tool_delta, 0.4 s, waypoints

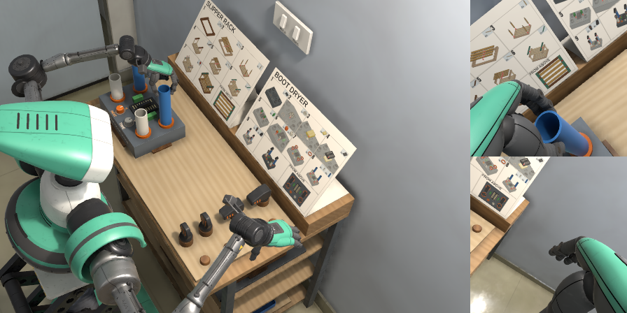R 160 1273 737, 0 100 0, 84 0 54, 96, tips 15 -12 123, 21 106 124, 4 106 125, -13 107 122, -28 104 102. L -176 1375 1402, 5 99 -13, -92 0 -39, 35, tips 15 -18 124, 23 -68 125, 5 -68 125, -10 -42 56, -22 -42 51. Base. Camera 2378, 4 77 63, 100 -5 0

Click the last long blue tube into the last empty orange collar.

R500500500 L498500514500500500485t503465489i498518494m500518492r500500500l501501501 B500500500
